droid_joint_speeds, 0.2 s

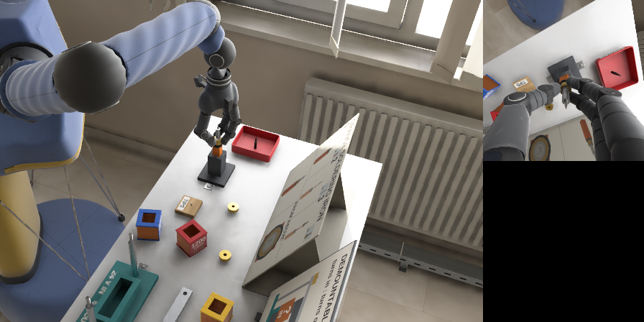R joints -31 131 47 131 -72 30 130, 555 -307 140, -1 -1 -100, 84 54 -1, 8, tips 0 -16 176, 15 14 177, -15 15 178. Torso joints 492. Camera 409 -1487 1182, 13 71 -69, 99 -13 5

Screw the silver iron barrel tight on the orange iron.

[-0.02, 0.00, 0.04, 0.00, -0.02, 0.00, 1.75, 1.00, 0.000, 0.000, 0.000, 0.000, 0.000, 0.000, 0.000, 0.000, 0.000, 0.000]
